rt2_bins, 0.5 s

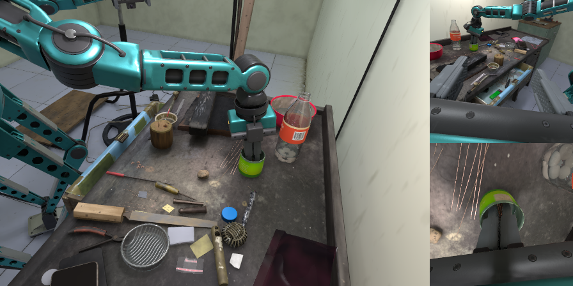R 573 -517 46, 15 -9 -98, 90 -40 17, 7. L 491 113 247, -15 -99 -7, -99 16 -7, 94. Camera 241 -877 466, 41 66 -63, 87 -48 7

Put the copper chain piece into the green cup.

0 128 128 132 128 128 128 195 128 128 128 128 128 128 0
